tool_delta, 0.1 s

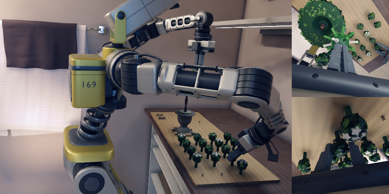R 351 422 841, -37 82 44, -77 0 -64, 33. L 242 133 1100, 0 100 0, 67 0 -75, 4. Base. Camera 1255, 1 25 97, 100 -6 0

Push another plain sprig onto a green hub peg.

R500499500499500500498 L500500500500500500496 B500500500
